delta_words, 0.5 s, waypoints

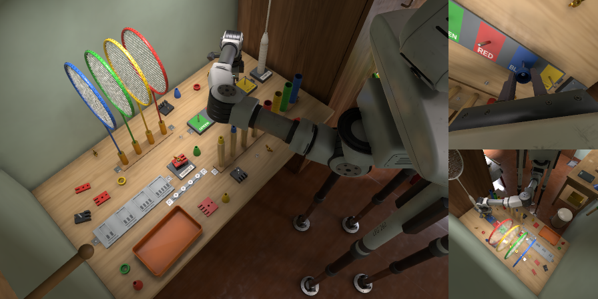R 33 995 924, 0 100 0, -1 0 100, 30. Base. Camera 1092, 0 85 52, 100 0 0

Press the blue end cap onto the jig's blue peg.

R left 6 down 24 away 1 close 10 B500500500
